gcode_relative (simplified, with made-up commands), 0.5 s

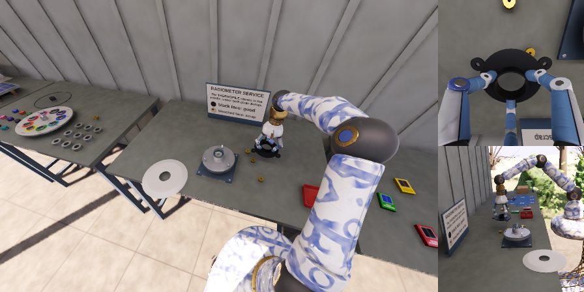R 577 91 102, -1 0 -100, 51 86 -1, 55, tips 0 -36 146, 32 18 146, -31 17 146. Base. Head 17 48. Camera 16 173 671, 64 19 -74, 29 -96 0

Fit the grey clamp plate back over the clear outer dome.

G91 G1 X-55.8 Y111.3 Z42.5 A-0.2 B-0.4 C0.5 S40.5
